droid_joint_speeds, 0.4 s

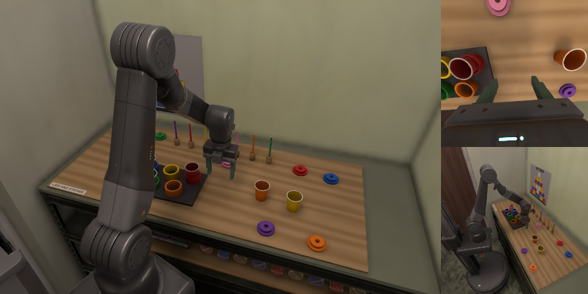R joints -12 35 97 1 48 -6, 505 26 115, 0 1 -100, 29 -96 -1, 72. Torso joints 475. Base. Camera -145 -439 826, 65 47 -60, 58 -82 -1

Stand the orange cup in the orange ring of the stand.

[0.46, 0.22, -0.35, 0.00, 0.14, -0.46, 0.34, 0.000, 0.000, 0.000, 0.000]
